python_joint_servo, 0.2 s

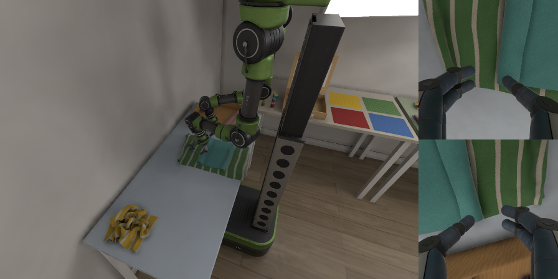R joints -22 -5 86 10 -104 23, 382 -92 880, 25 0 -97, 97 0 25, 38, tips 0 -28 145, 12 27 147, -12 27 146. L joints -23 -6 87 10 -104 23, 374 93 880, 25 0 -97, -97 0 -25, 39, tips 0 29 146, 12 -27 147, -12 -27 147. Torso joints 840. Base. Camera -18 900 1760, 27 -70 -66, -93 -36 0
right.servo_j([-0.391, -0.086, 1.499, 0.168, -1.820, 0.398])
right.gripper.move(0.038)
right.move_thumb(0.000, -0.028, 0.145)
right.move_index(0.012, 0.027, 0.147)
right.move_middle(-0.012, 0.027, 0.146)
left.servo_j([-0.399, -0.102, 1.514, 0.170, -1.820, 0.408])
left.gripper.move(0.039)
left.move_thumb(0.000, 0.029, 0.146)
left.move_index(0.012, -0.027, 0.147)
left.move_middle(-0.012, -0.027, 0.147)
torso.move(0.840)
base.move(0.000, 0.000, 0.000)

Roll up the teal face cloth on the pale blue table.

right.servo_j([-0.368, -0.024, 1.369, 0.205, -1.872, 0.376])
right.move_middle(-0.012, 0.027, 0.147)
left.servo_j([-0.380, -0.045, 1.391, 0.208, -1.872, 0.388])
left.move_thumb(0.000, 0.028, 0.146)
left.move_index(0.012, -0.026, 0.147)
